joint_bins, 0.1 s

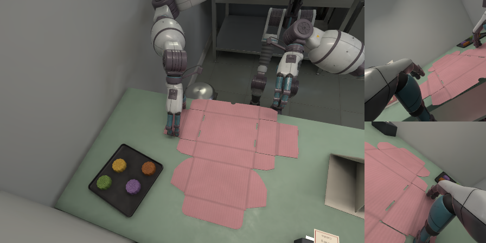R joints 86 64 -58 100 57 -61 32, 796 -402 896, 1 -1 -100, 100 7 1, 119, tips 20 -12 152, 30 134 150, 5 136 151. L joints 81 28 -69 133 -3 -103 71, 637 -27 961, 47 0 -88, -88 -1 -47, 119, tips 21 23 147, 30 -129 154, 6 -129 154. Torso joints 412. Base. Camera 1261 -119 1654, -49 -29 -82, -32 94 -14

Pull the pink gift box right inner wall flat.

127 128 128 135 121 123 140 240 128 128 128 128 128 128 128 128 128 128 128 128 128 128 128 128 247 128 125 129 128 130 128 128 131 128 128 128 128 128
